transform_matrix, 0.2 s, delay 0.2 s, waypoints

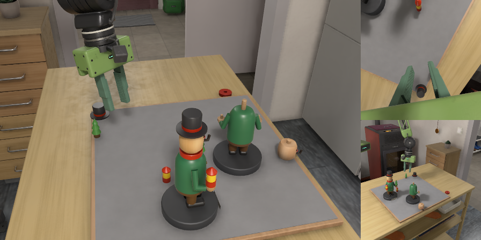R 794 29 928, 7 -20 -98, -95 -32 0, 34. Camera 576 -571 1319, 44 70 -56, 85 -53 0
matrix: 0.310 -0.948 0.068 0.794 -0.927 -0.317 -0.199 0.029 0.210 -0.001 -0.978 0.928; gripper: 0.034

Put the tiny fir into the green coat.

matrix: 0.359 -0.928 0.104 0.771 -0.889 -0.374 -0.263 0.053 0.283 0.002 -0.959 0.915
